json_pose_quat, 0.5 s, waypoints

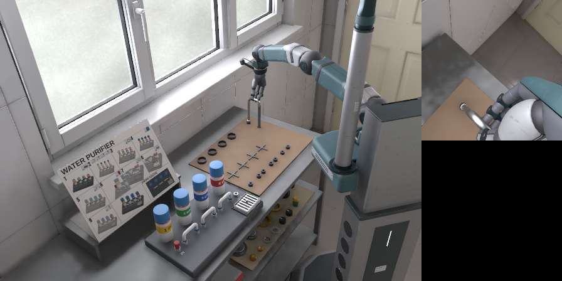R 697 255 168, -37 47 -80, 49 -63 -60, 7, tips 15 37 125, 21 59 125, 4 59 126. Base. Camera -1021 770 1166, 81 -13 -57, -20 -98 -6
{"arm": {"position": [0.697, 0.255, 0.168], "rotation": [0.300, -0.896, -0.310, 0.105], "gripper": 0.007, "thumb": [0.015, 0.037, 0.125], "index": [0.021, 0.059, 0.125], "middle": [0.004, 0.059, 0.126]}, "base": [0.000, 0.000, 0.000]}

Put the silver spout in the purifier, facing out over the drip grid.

{"arm": {"position": [0.691, 0.257, 0.190], "gripper": 0.000, "thumb": [0.017, 0.057, 0.118], "index": [0.021, 0.048, 0.121], "middle": [0.004, 0.050, 0.122]}}
